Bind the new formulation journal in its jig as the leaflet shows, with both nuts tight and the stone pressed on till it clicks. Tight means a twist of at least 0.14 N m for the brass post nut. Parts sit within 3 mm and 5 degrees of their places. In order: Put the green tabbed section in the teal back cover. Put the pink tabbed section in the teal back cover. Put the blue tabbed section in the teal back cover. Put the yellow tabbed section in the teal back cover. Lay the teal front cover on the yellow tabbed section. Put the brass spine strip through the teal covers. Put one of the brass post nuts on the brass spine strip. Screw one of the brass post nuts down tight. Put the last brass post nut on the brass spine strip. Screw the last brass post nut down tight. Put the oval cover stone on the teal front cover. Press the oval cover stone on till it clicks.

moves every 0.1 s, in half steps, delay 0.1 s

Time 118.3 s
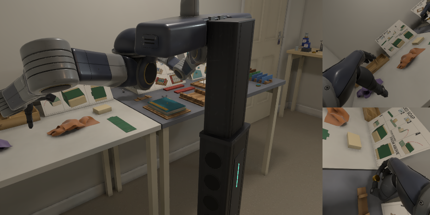C522 R454622636495600500401495487008t518530606i518562608m506544565r490541558l478541552e529583583 L379591467481584551529555422096t515512623i521394624m504394625r487393622l472396602e445530372

R534470460498436499500
R536476457498436499500
R539484454498436499500e487468510
R541494455498436499500e489474506
R541502455498436499500e486484503
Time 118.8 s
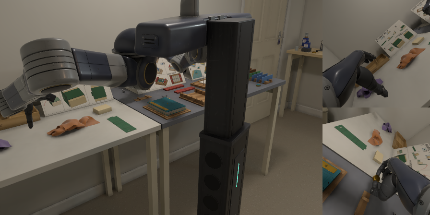C522 R463615625496600497427495432008t518530606i518562608m506544565r490541558l478541552e526574587 L379591467481584551529555422096t515512623i521394624m504394625r487393622l472396602e445530372

R539510454499436497500
R537516459499440497500
R530520465499446497500e492494499
R527522468499452497500e505482509
R529524469498450499500e516468513
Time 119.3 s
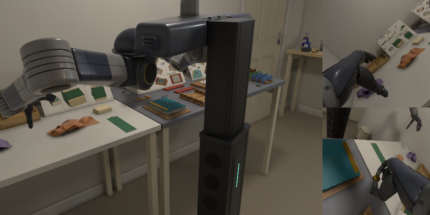C522 R473619615498600496476495403008t518530606i518562608m506544565r490541558l478541552e525573587 L379591467481584551529555422096t515512623i521394624m504394625r487393622l472396602e445530372

R532530466498444499500e512466514
R534532467500440500500e507476509
R533532464500438500500e507488505
R531530463498442499500e506494502
R529528467498448499500e504502502
